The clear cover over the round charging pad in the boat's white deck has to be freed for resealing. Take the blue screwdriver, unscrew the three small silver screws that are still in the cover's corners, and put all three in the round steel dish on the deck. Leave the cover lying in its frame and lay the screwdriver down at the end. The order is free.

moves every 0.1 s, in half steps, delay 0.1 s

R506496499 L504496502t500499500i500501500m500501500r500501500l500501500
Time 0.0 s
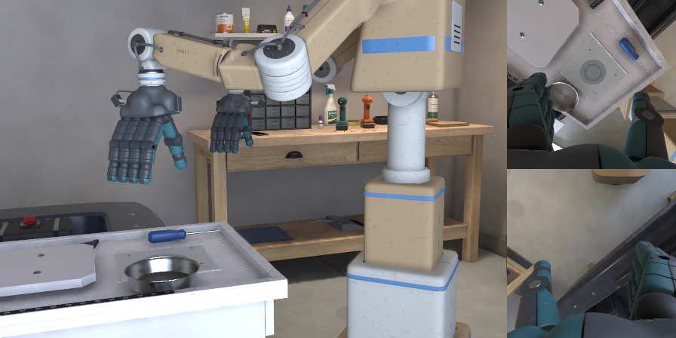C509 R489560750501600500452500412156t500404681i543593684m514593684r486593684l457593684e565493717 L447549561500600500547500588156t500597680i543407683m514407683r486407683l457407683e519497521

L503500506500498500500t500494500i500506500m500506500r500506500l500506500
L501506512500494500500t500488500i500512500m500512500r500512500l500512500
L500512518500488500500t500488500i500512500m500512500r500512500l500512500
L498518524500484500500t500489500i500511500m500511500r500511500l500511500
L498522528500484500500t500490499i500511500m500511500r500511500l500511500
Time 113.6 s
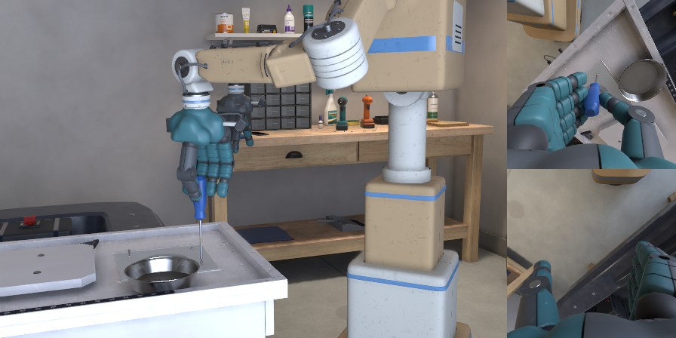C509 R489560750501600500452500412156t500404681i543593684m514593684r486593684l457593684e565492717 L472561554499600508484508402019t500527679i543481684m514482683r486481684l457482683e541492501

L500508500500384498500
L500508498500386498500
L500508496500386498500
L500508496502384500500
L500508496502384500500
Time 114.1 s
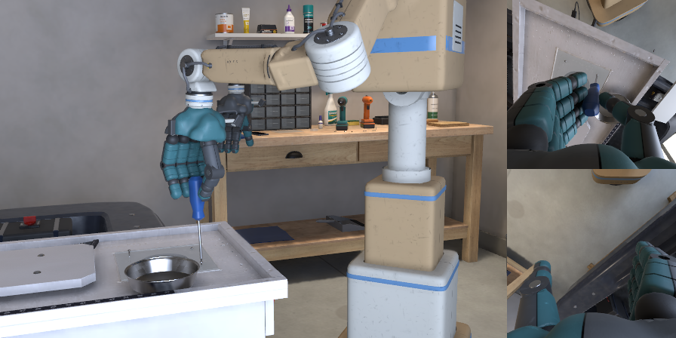C509 R489560750501600500452500412156t500404681i543593684m514593684r486593684l457593684e565492717 L470561554493600503577507437019t500527679i543481684m514482684r486481684l457482684e542495502

L501508494500386498500
L503508494500386498500
L503508494500384500500
L503508494500386500500
L505508493502386500500
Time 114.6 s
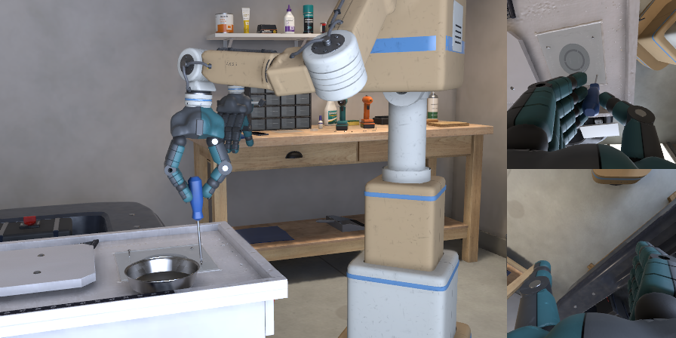C509 R489560750501600500452500412156t500404681i543593684m514593684r486593684l457593684e565492717 L469561552493600495593508535019t500527679i543481684m514482684r486481684l457482683e540498506

L507508493502384500500
L507508493500384500500
L510508495500386500500
L510508497500386500500
L510508497500384500500
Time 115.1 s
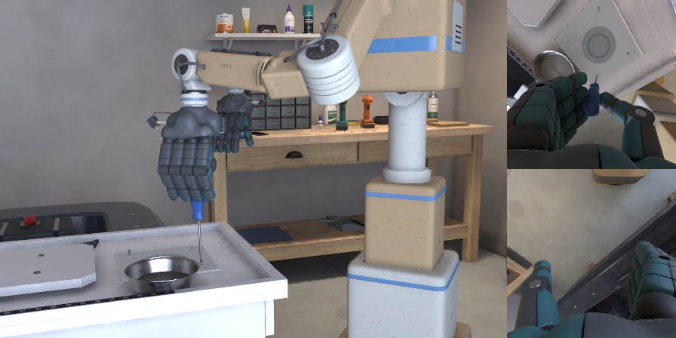C509 R489560750501600500452500412156t500404681i543593684m514593684r486593684l457593684e565492717 L470561551500600492516508598019t500527679i543481684m514482683r486481684l457482683e538499508

L510508499500388500500
L510508497500406500500
L508508499500426502500
L506508499500456502500
hold
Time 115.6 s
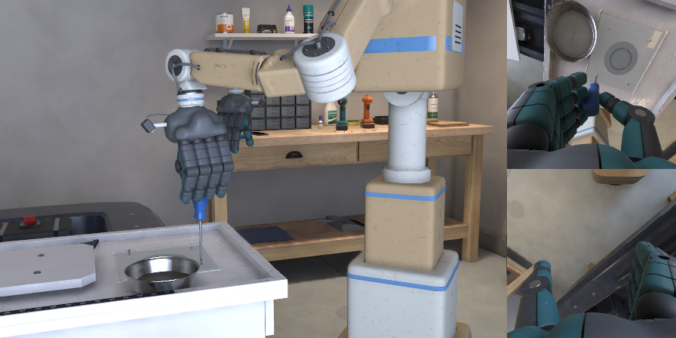C509 R489560750501600500452500412156t500404681i543593684m514593684r486593684l457593684e565492717 L472561551506600494439508579019t500527679i543481684m514482683r486481684l457482683e537498508

hold
hold
L504502498500518500500
L502496498500544500500
L500496500502572502500
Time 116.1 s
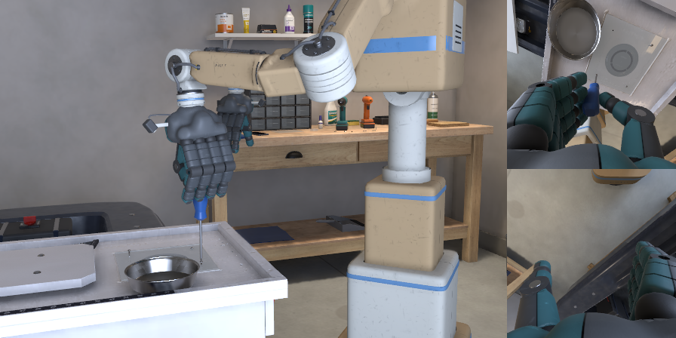C509 R489560750501600500452500412156t500404681i543593684m514593684r486593684l457593684e565492717 L472561550506600494447508585019t500527679i543481684m514482684r486481684l457482684e536498508

L498498502502594502500
L498496504500606502500
L499496506500608502500
L499498506502608502500
L499498506502608502500
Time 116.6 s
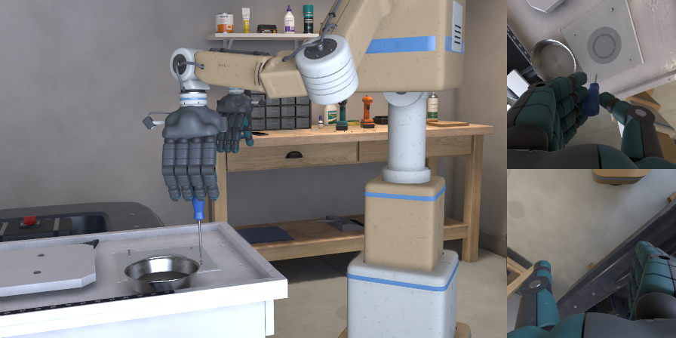C509 R489560750501600500452500412156t500404681i543593684m514593684r486593684l457593684e565493717 L470561551499600492537508593019t500527679i543482684m514482683r486481684l457482683e539499507

L500496504500608502500
L503496506500608500500
L505498508502608500500
L505498508502608500500
L506496503502608500500
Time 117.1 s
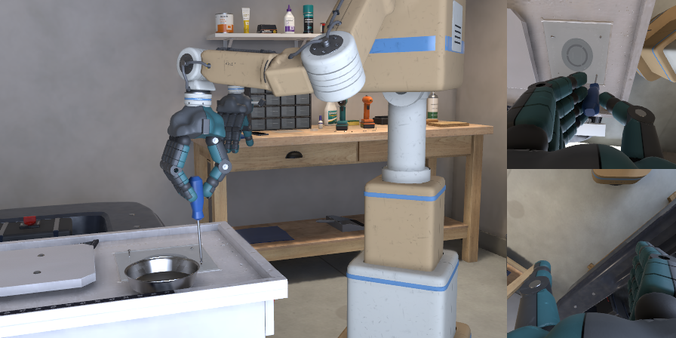C509 R489560750501600500452500412156t500404681i543593684m514593684r486593684l457593684e565493717 L470561553493600497599508514019t500527679i543482684m514482683r486481684l457482683e541497504

L506496503502608500500
L508496503500608502500
L508496503500608500500
L510496503500608500500
L508496501502608500500
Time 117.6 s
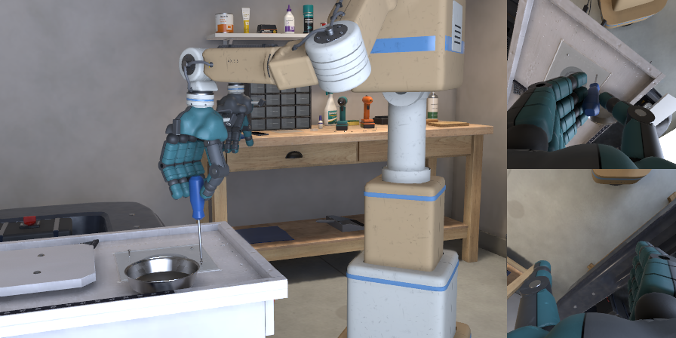C509 R489560750501600500452500412156t500404681i543593684m514593684r486593684l457593684e565493717 L471561554494600505562507422019t500527679i543482684m514482683r486481684l457482683e542493501

L510496497500608500500
L508498497500608500500
L508496497500608500500
L508496495500608500500
L508498495500608500500
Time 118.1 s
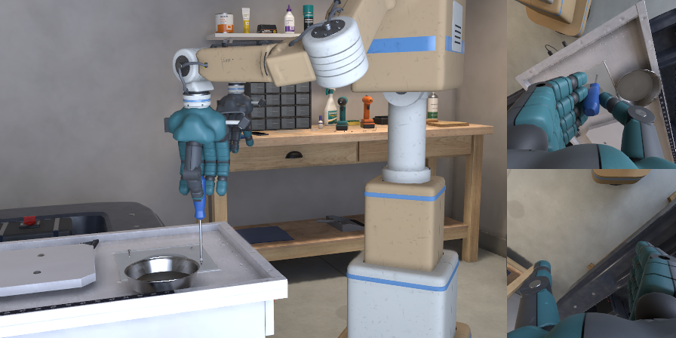C509 R489560750501600500452500412156t500404681i543593684m514593684r486593684l457593684e565493717 L473561553502600508464508407019t500527679i543482684m514482683r486481684l457482683e540492501

L508496495500608500500
L503496494500608502500
L501498494500608502500
L501496494500608500500
L499496494500606500500
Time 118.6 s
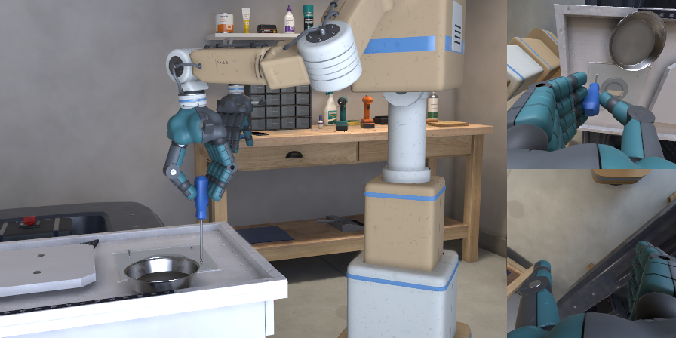C509 R489560750501600500452500412156t500404681i543593684m514593684r486593684l457593684e565493717 L473561552507600503401508485019t500527679i543482684m514482683r486481684l457482683e537494504

L500498496500590502500
L502498498498562502500
L504502500498514500500
L504508502500464500500
L504508504500424500500
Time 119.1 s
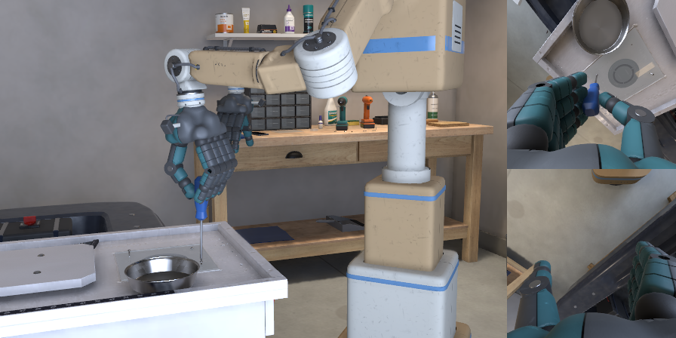C509 R489560750501600500452500412156t500404681i543593684m514593684r486593684l457593684e565493717 L473561551508600499407508535019t500527679i543482684m514482683r486481684l457482683e537496506

L506508501498398500500
L504508504500388500500
L504508504500386500500
L504508504500386498500
L502508504500386498500
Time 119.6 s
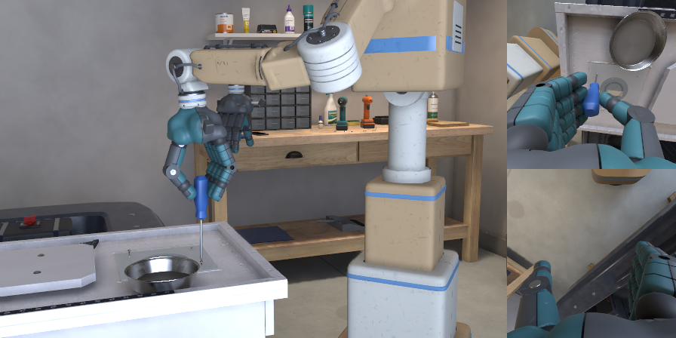C509 R489560750501600500452500412156t500404681i543593684m514593684r486593684l457593684e565492717 L473561553505600506417508445019t500527679i543481684m514482684r486481684l457482684e539493502

L502508502498386500500
L502508502498386500500
L500508500500386498500
L500508500502384498500
L500508498500384498500
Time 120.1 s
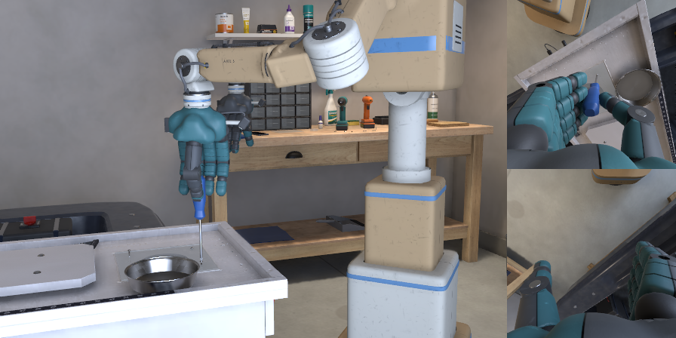C509 R489560750501600500452500412156t500404681i543593684m514593684r486593684l457593684e565492717 L472561554498600507505507400019t500527679i543481684m514481684r486481684l457482684e541492501

L500508498500386498500
L500508498500386500500
L500508496500386500500
L500508496502386500500
L499508494502384500500
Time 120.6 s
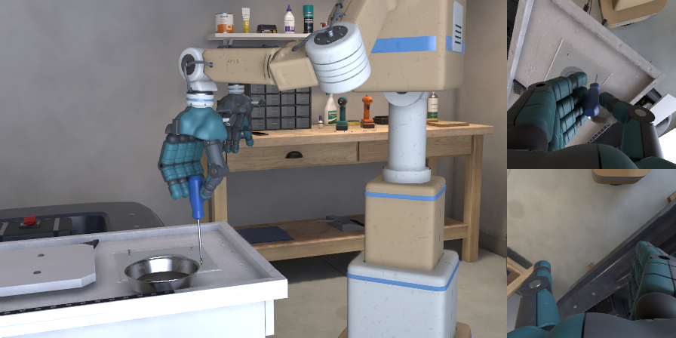C509 R489560750501600500452500412156t500404681i543593684m514593684r486593684l457593684e565492717 L470561554492600502588508454019t500527679i543481684m514481684r486481684l457482684e541495502

L501508494502384498500
L503508494500384498500
L505508493500386500500
L505508493500386500500
L507508493502386500500
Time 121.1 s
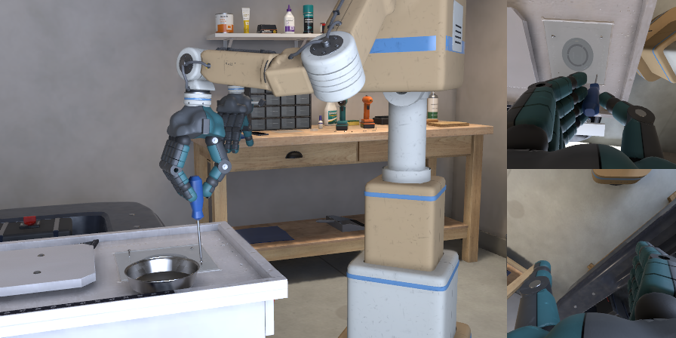C509 R489560750501600500452500412156t500404681i543593684m514593684r486593684l457593684e565492717 L470561552494600494584508554019t500527679i543481684m514482684r486481684l457482684e539499506

L508508495502386500500
L510508495500384500500
L510508495500384500500
L510508497500386500500
L510508497500388500500
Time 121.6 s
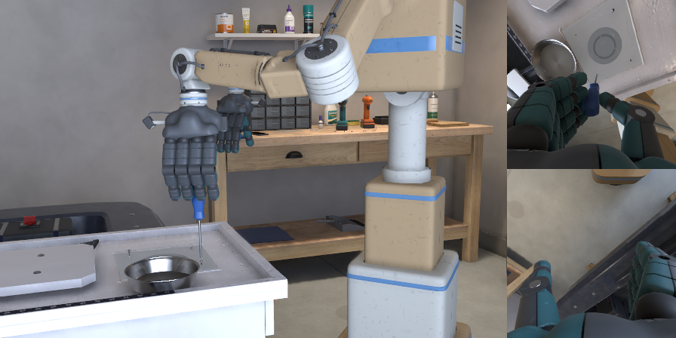C509 R489560750501600500452500412156t500404681i543593684m514593684r486593684l457593684e565492717 L471561551502600492495508600019t500527679i543481684m514482684r486481684l457482683e537499508

L510508499500404500500
L508508499500426502500
L506508499500456502500
hold
hold
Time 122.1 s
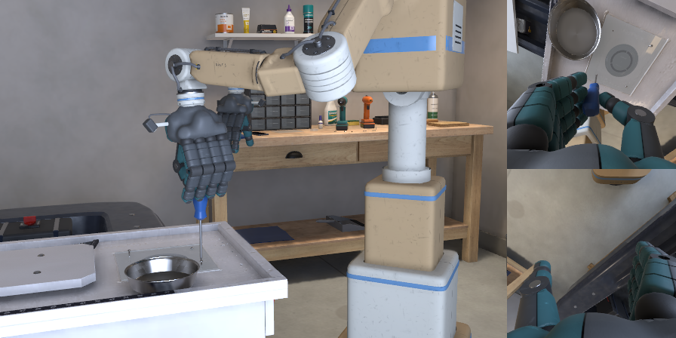C509 R489560750501600500452500412156t500404681i543593684m514593684r486593684l457593684e565492717 L472561551506600495437508578019t500527679i543481684m514482683r486481684l457482683e536498507

L502502498500518500500
L502496498500544500500
L500496500500572502500
L498496502502596502500
L498496504502606502500
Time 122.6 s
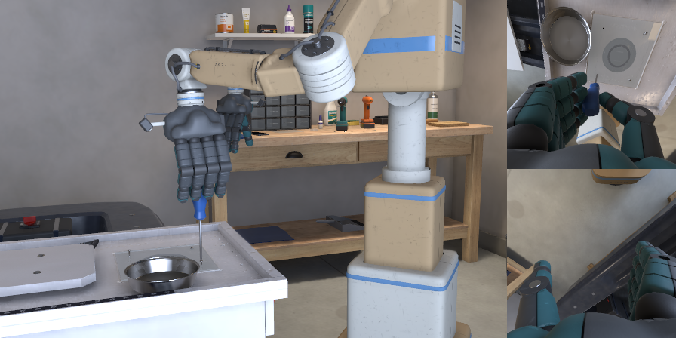C509 R489560750501600500452500412156t500404681i543593684m514593684r486593684l457593684e565493717 L471560550504600493476508597019t500527679i543482684m514482684r486481684l457482683e537498507

L498496504500608502500
L499496506500608502500
L499498506502608502500
L501498506502608500500
L503496506502608500500
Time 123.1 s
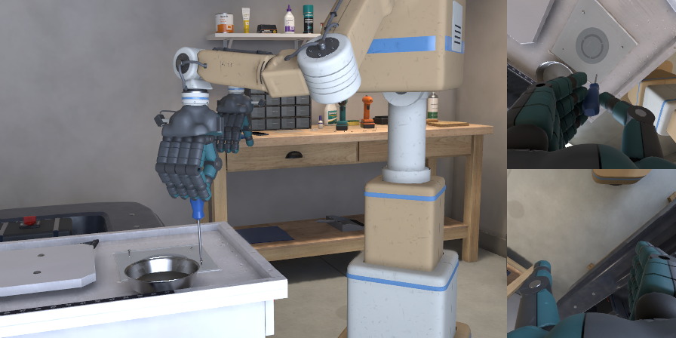C509 R489560750501600500452500412156t500404681i543593684m514593684r486593684l457593684e565493717 L470560552496600494571508570019t500527679i543482684m514482683r486481684l457482683e539498506

L505496506502608502500
L505496506502608502500
L507496505500608500500
L507496507500608500500
L508496505500608500500
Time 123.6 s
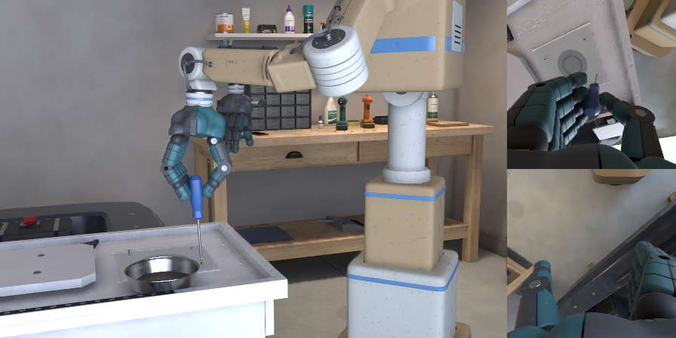C509 R489560750501600500452500412156t500404681i543593684m514593684r486593684l457593684e565493717 L470560553492600500596507473019t500527679i543482684m514482683r486481684l457482683e541495502

L508496503502608500500
L508496499502608500500
L510496499500608500500
L510496499500608500500
L508496497500608500500
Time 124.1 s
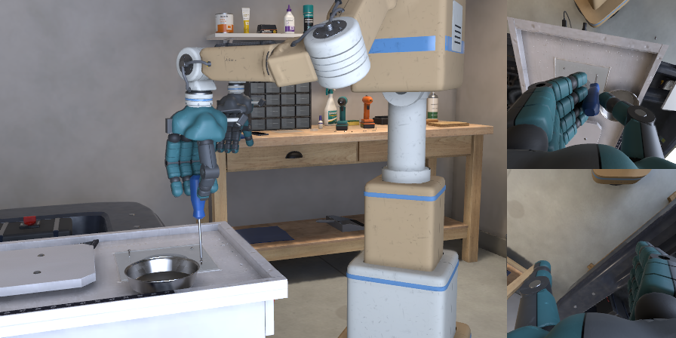C509 R489560750501600500452500412156t500404681i543593684m514593684r486593684l457593684e565493717 L472560554496600507535508407019t500527679i543482684m514482683r486481684l457482683e541492500

L508496495500608500500
L508496495500608500500
L508496495500610500500
L506496495500608502500
L504496496500608502500
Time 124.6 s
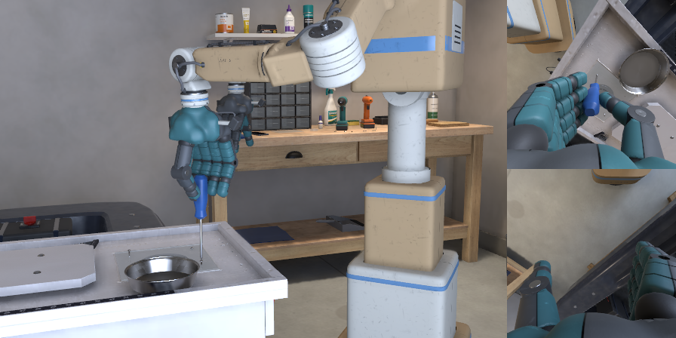C509 R489560750501600500452500412156t500404681i543593684m514593684r486593684l457593684e565493717 L473560553505600507429508430019t500527679i543482684m514482684r486481684l457482683e539492501

L503496494500608500500
L501496494500608500500
L499496494500606502500
L500498496500590502500
L502498498500564500500
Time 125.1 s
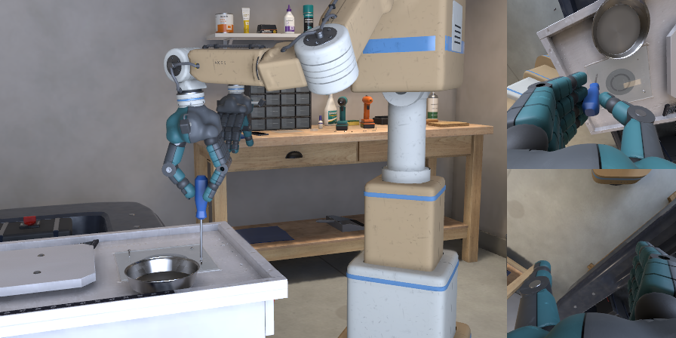C509 R489560750501600500452500412156t500404681i543593684m514593684r486593684l457593684e565493717 L473560551508600500403508524019t500527679i543482684m514482683r486481684l457482683e537495505

L502502500498514500500
L504508502498464500500
L506508503500424500500
L506508501500398500500
L504508502498388500500
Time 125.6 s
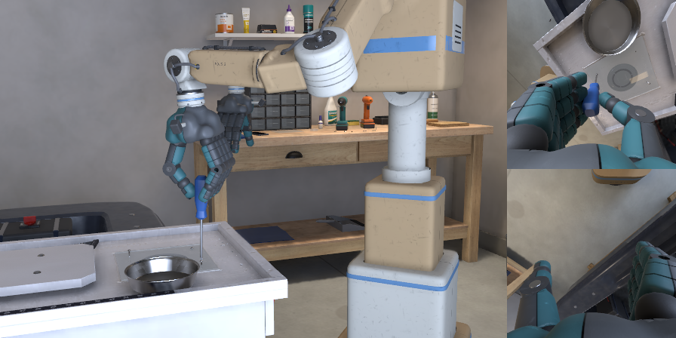C509 R490560750501600500452500412156t500404681i543593684m514593684r486593684l457593684e565492717 L473561552508600502400508504019t500527679i543481684m514482683r486481684l457482683e537495504

L504508504498386500500
L504508504500386500500
L502508504500386500500
L502508502500384498500
L502508502500384498500
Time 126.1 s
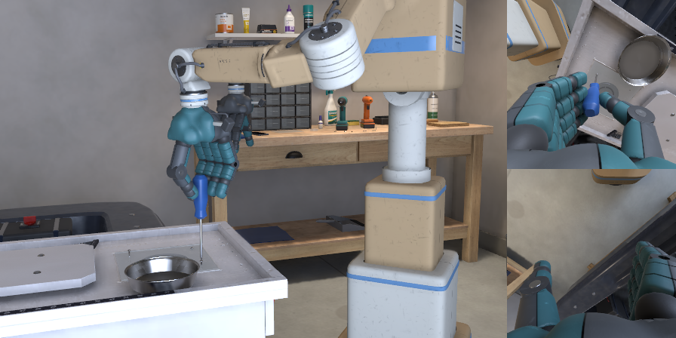C509 R489560750501600500452500412156t500404681i543593684m514593684r486593684l457593684e565492717 L473561554502600507446507416019t500527679i543481684m514482684r486481684l457482684e540492501

L500508502500386498500
L500508500500386500500
L500508498500386498500
L500508498500386498500
L498508498500384500500
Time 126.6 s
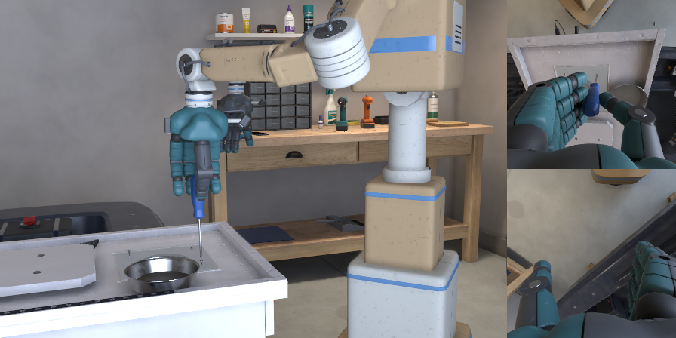C509 R489560750501600500452500412156t500404681i543593684m514593684r486593684l457593684e565492717 L471560554495600506545507411019t500527679i543481684m514482684r486481684l457482684e541493501

L500508496500384500500
L502508496502386498500
L501508494502386498500
L501508494500384500500
L503508494500384500500
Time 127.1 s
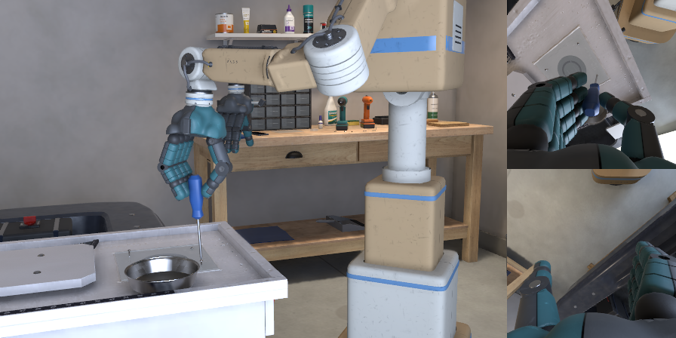C509 R489560750501600500452500412156t500404681i543593684m514593684r486593684l457593684e565492717 L470560553492600499600508494019t500527679i543481684m514482684r486481684l457482684e541497504

L505508493502386500500
L505508493502386500500
L507508493500384500500
L508508495500384500500
L508508495502386500500
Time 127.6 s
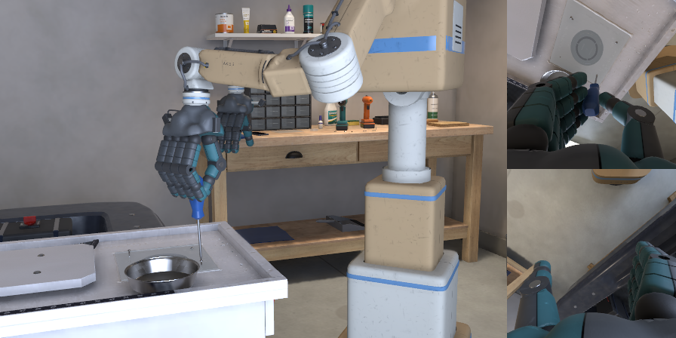C509 R489560750501600500452500412156t500404681i543593684m514593684r486593684l457593684e565492717 L470560551497600492555508583019t500527679i543481684m514482684r486481684l457482683e538499507

L510508495502386500500
L510508497500386500500
L510508499500388500500
L510508499500404500500
L508508499500426500500
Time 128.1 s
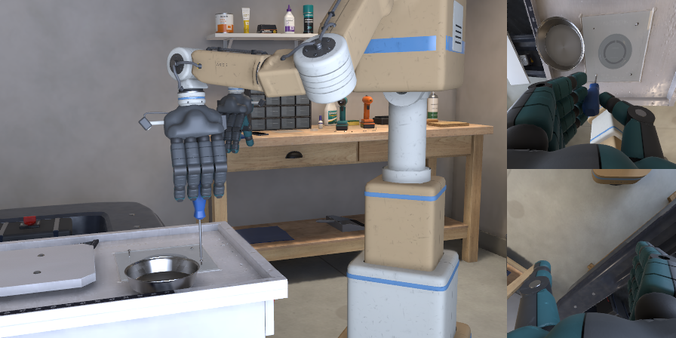C509 R489560750501600500452500412156t500404681i543593684m514593684r486593684l457593684e565492717 L471560551505600493458508590019t500527679i543481684m514482683r486481684l457482683e536498508

L506508499500456502500
L506508497500482502500
hold
hold
L502502500500518500500
